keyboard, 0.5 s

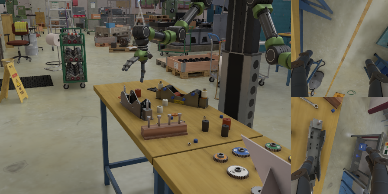R -65 363 1553, -37 82 -44, -59 -57 -57, 126, tips 0 -75 146, 12 74 147, -12 74 147. L 854 444 1209, 3 99 -16, 82 6 57, 126, tips 0 75 145, 12 -74 147, -12 -74 147. Base. Camera 595, 0 30 95, 100 0 0

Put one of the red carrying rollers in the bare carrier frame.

R> f1 s4 L> f3 s4 B 70 94 -7.6
